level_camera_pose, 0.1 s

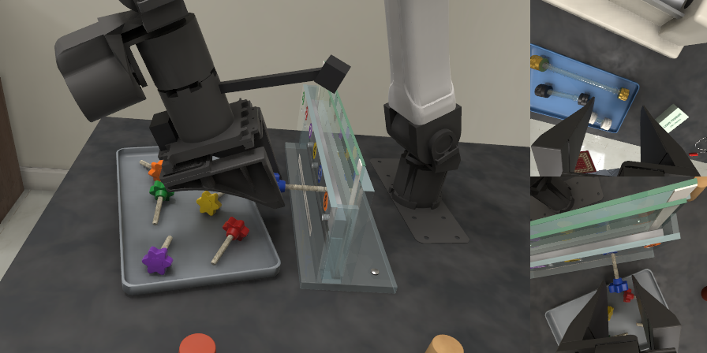R 36 282 431, 37 93 4, 3 3 -100, 42. L -29 249 -83, 6 100 0, 18 -1 -98, 75. Camera 357, 5 53 85, 100 -9 0
R509570358537593504503503400042 L493562229506600500518499402075

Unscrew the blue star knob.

R509571358540590484504481402017
